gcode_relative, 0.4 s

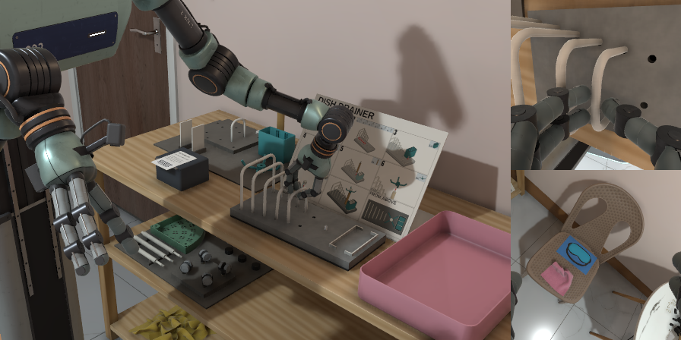R 505 -286 1212, 65 -9 -75, 41 -79 45, 126, tips 0 -75 146, 12 74 147, -12 74 147. L 312 517 889, -43 8 -90, 89 -13 -44, 9, tips 0 14 146, 12 -13 147, -12 -12 147. Base. Camera 974 -697 1606, -49 75 -43, 83 55 1

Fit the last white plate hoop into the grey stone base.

T2 G91 G1 X0.0 Y0.0 Z0.0 A0.0 B0.0 C0.0 S19.4
T2 M100 (thumb) 0.0 3.6 0.0
T2 M100 (index) 0.0 -3.5 0.0
T2 M100 (middle) 0.0 -3.5 0.0
